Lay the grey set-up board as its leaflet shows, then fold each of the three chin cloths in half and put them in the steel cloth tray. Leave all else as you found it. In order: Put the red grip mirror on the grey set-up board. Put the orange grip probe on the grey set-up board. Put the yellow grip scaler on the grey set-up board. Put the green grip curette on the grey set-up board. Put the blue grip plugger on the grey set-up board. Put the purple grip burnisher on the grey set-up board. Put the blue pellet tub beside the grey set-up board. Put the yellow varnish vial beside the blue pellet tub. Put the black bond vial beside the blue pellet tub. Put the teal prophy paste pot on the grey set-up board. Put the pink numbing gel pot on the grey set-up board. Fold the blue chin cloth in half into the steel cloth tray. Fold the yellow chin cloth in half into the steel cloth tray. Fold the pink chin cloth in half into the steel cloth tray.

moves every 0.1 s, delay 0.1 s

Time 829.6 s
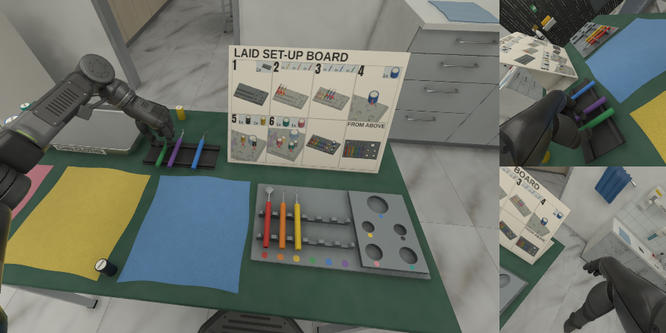C551 R626561316500600500510500599096t515488623i521606624m504606625r487607622l472604602e638532217 L440616365501600500401501511007t515469624i515437626m507457574r490460566l478461560e397572298 E506549

L499507498
L499508498
L498507499
L498504499
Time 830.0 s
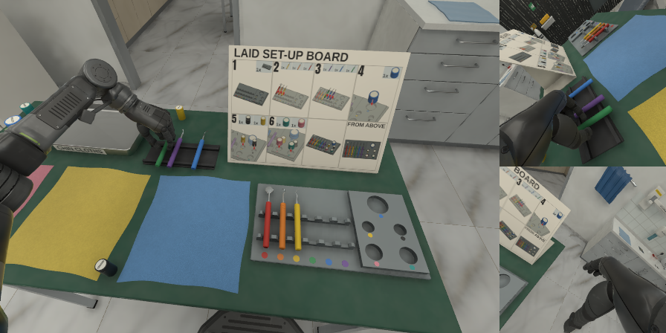C551 R626561316500600500510500599096t515488623i521606624m504606625r487607622l472604602e638532217 L440619364500600500401500512007t515469624i515437626m507457574r490460566l478461560e397573297 E506549

L499502499
hold
hold
hold
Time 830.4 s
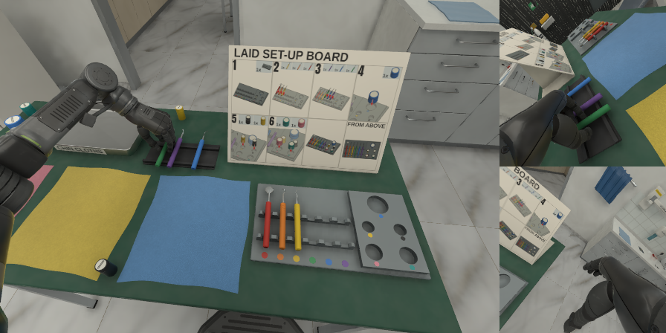C551 R626561316500600500510500599096t515488623i521606624m504606625r487607622l472604602e638532217 L440621364500600500401500511007t515469624i515437626m507457574r490460566l478461560e397574297 E506549

Lt500496501i501506500
hold
Lt500495500i501507500
Lt499494500i500507500
Lt500495498i501505498l501500499
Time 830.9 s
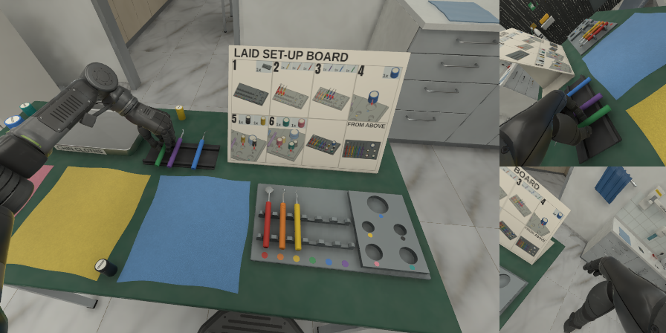C551 R626561316500600500510500599096t515488623i521606624m504606625r487607622l472604602e638532217 L440621364500600500401500511002t515466625i516442627m507457574r490460566l478461560e397574297 E506549

Lt501491497i502509496m500500498r500500497l501499498
Lt501487495i502512495m500500497l501500497
Lm500500497r500500497l501500497
Lm500500497r500500497
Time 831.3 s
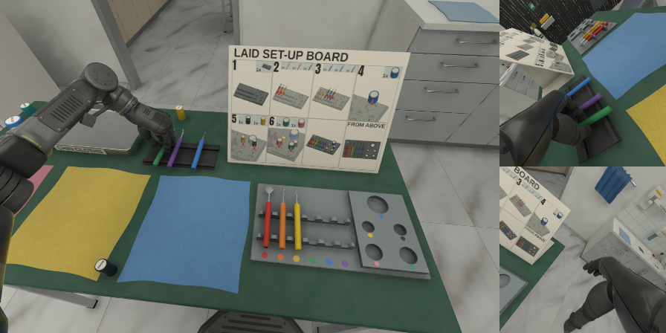C551 R626561316500600500510500599096t515488623i521606624m504606625r487607622l472604602e638532217 L440621364500600500401500511000t515464624i516443626m507456572r490460564l479461557e397574297 E506549

Lm500500497r500500497l501500497
Lm500500497r500500497
hold
Lm500500497r500499497l500500498
hold
